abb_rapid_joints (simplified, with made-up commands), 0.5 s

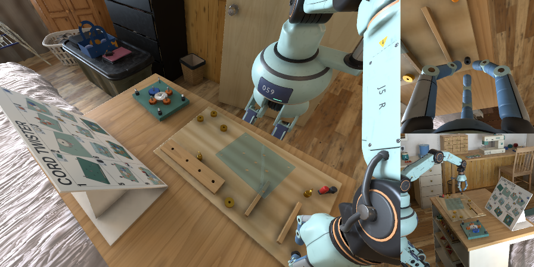R joints -27 56 55 -4 61 -13, 574 304 861, 0 0 -100, 74 67 0, 25, tips 0 -21 146, 18 10 146, -18 10 147. Torso joints 270. Base. Camera 741 173 1306, -47 -42 -78, -64 76 -2
MoveAbsJ [-27.1,56.4,55.3,-4.2,60.9,-13.2], v10, fine, tool0;
g_MoveTo 25.3;
Set_thumb [0.0,-20.7,146.5];
Set_index [17.6,10.1,146.4];
Set_middle [-18.1,10.5,146.6];
Set_torso [270.0];
Set_base [0.0,0.0,0.0];

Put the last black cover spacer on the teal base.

MoveAbsJ [-26.9,58.8,55.2,-4.2,58.7,-10.7], v60, fine, tool0;
g_MoveTo 25.4;
Set_thumb [0.0,-20.8,146.5];
Set_index [17.7,10.2,146.3];
Set_middle [-18.1,10.1,146.5];
